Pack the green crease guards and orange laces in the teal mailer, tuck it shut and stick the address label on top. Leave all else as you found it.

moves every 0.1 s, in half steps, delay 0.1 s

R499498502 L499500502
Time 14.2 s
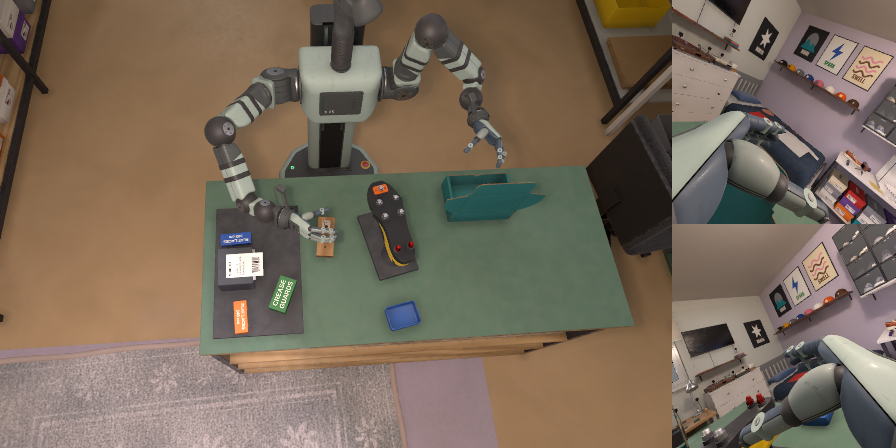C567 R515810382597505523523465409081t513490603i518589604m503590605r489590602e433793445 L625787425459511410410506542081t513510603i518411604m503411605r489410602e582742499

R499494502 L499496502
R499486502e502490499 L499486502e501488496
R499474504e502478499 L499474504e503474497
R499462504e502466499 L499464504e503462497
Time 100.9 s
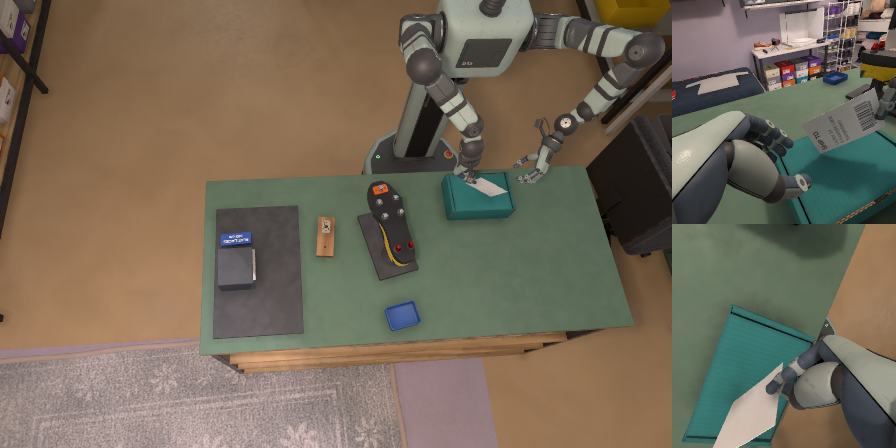C567 R632834429569568477443572541000t507543600i516531600m505538553r491536547e573735461 L671831438433574495493500600034t512484604i517438606m503438606r489437602e725734482

R498500501
R497498503500500500500
R499496504500498500500
R499488502495488495500
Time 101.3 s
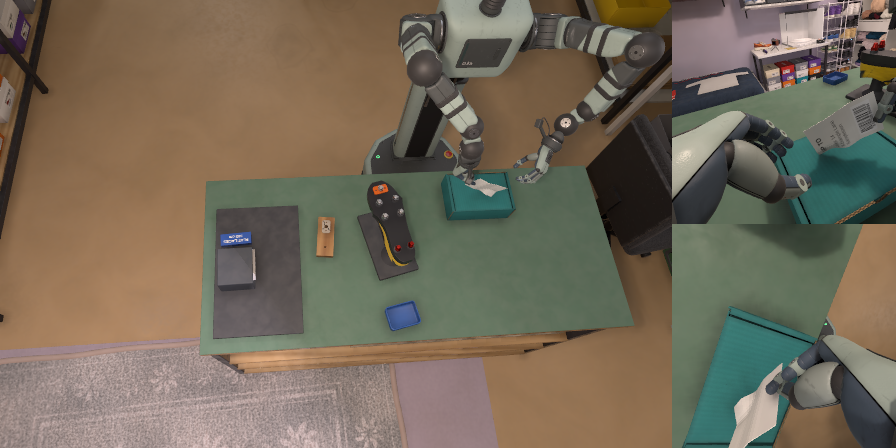C567 R632834429569568477443571541000t507543600i516531600m505538553r491536547e573735461 L671830438433574495493500600034t512484604i517438606m503438606r489437602e725734482

R500480500490478491500
R500476500489474489500
R501476502490472489500
R506478502490472489500
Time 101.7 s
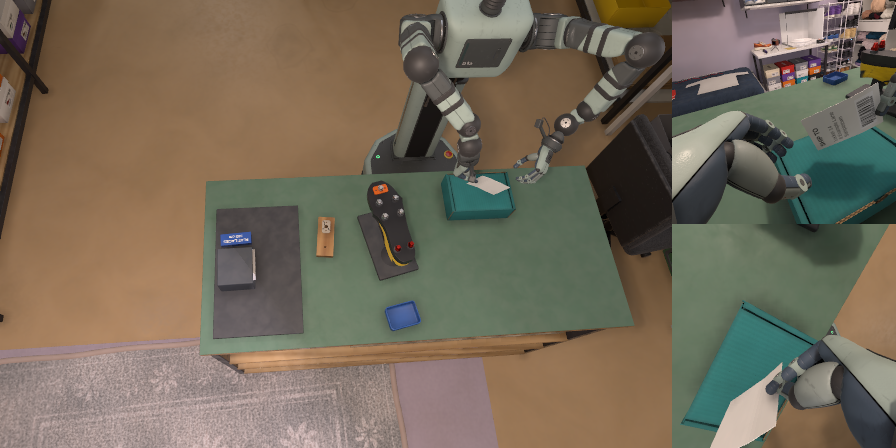C567 R633829429577562486443578525000t508543600i516531600m505538553r491536547e569733462 L671830438433574495493500600034t512484604i517438606m503438606r489437602e725734482

R512480501489472489500
R516482502489472489500
R516484502489472489500
R518484501490474489500
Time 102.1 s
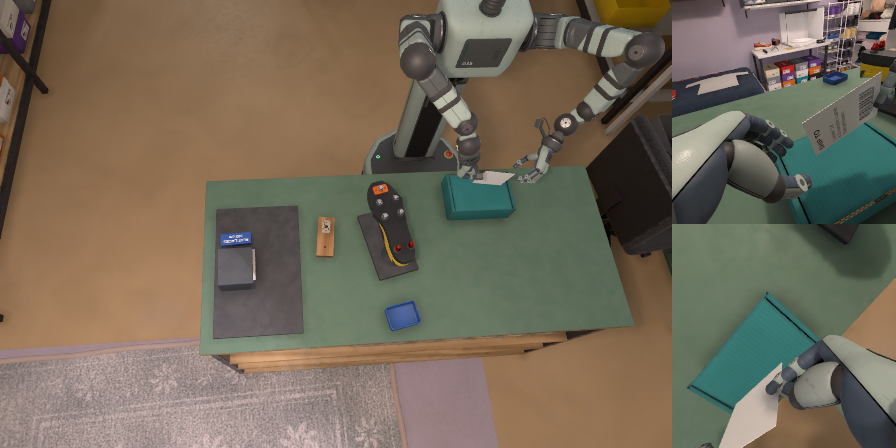C567 R637825429584555498446584507000t508543600i516531600m505538553r491536547e568732463 L671831438433574495493500600034t512484604i517438606m503438606r489437602e725734482

R516484500490476489500
R510490503494484492500
hold
Rt505500501i499502501
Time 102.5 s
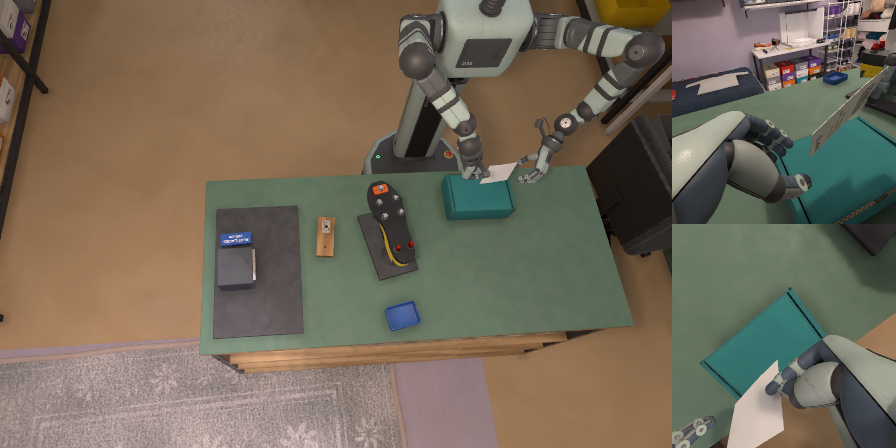C567 R639823429586550506450587497000t509545599i516530600m505538553r491536547e567732463 L671831438433574495493500600034t512484604i517438606m503438606r489437602e725734482

R498498501500500500500t505497502i499505503
Rt501490504i499502501
Rt501484506i499506503
Rt502484506
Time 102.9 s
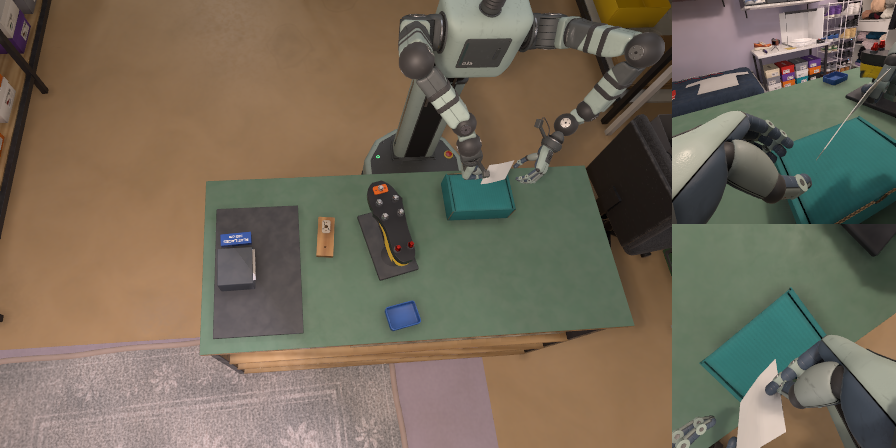C567 R639823429586550506450587497000t507542601i516530600m505538553r491536547e567732463 L671830438433574495493500600034t512484604i517438606m503438606r489437602e725734482

Rt504484505i499506503
Rt505486504i499506503
Rt506490502i500506503
Rt505497500i500506502
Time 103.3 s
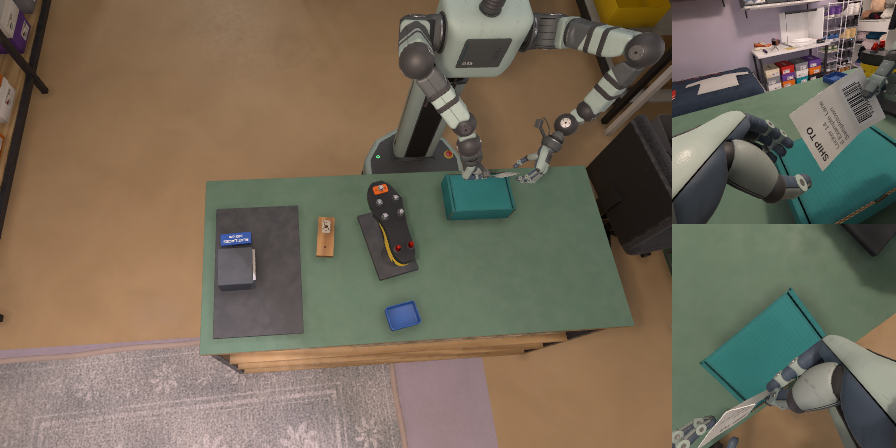C567 R639823429586550506450587497000t510524607i515537604m505538553r491536547e567732463 L671830438433574495493500600034t512484604i517438606m503438606r489437602e725734482

Rt500503499
Rt499509498
Ri500503501
Rt499506499i500503501
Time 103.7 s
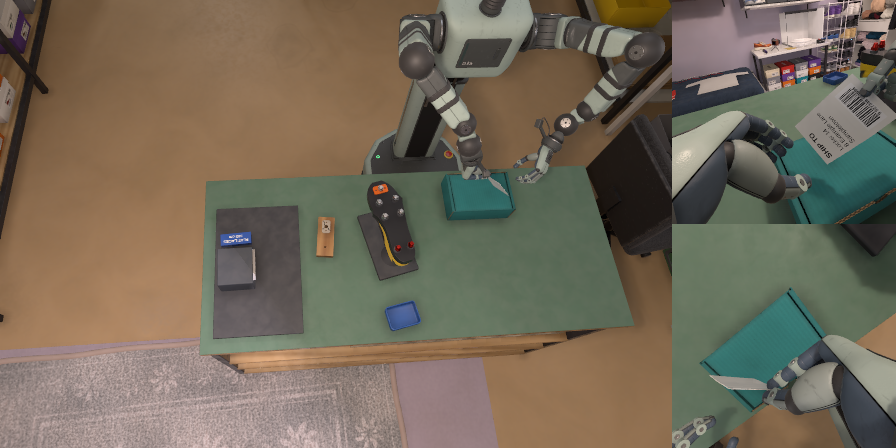C567 R639823429586550506450587497000t510529605i516538604m505538553r491536547e567732463 L671830438433574495493500600034t512484604i517438606m503438606r489437602e725734482

Rt500509498
Rt500511497i500503501
R499500502502500501500t499511497i499503501
R499502502513504497500t499509497i499503501
